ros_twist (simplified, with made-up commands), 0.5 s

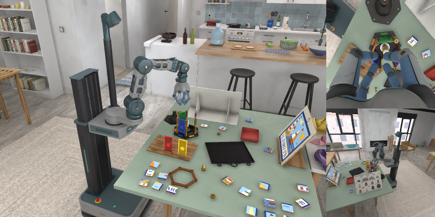R 462 246 1039, 0 1 -100, 100 -6 0, 26, tips 0 -23 157, 22 0 156, 0 22 157, -22 0 157. Base. Camera 950 -1283 1801, -34 82 -45, 92 38 0

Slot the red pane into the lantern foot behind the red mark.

twist: {linear: {x: 0.014, y: -0.227, z: -0.038}, angular: {x: 0.00, y: -0.01, z: -0.60}}
gripper: {position: 0.027}
thumb: {thumb_x: 0.000, thumb_y: -0.004, thumb_z: 0.001}
index: {index_x: 0.007, index_y: 0.000, index_z: 0.005}
middle: {middle_x: 0.000, middle_y: 0.009, middle_z: 0.005}
ring: {ring_x: -0.009, ring_y: 0.000, ring_z: 0.005}
cmd_vel: {linear: {x: 0.000, y: 0.000}, angular: {z: 0.000}}
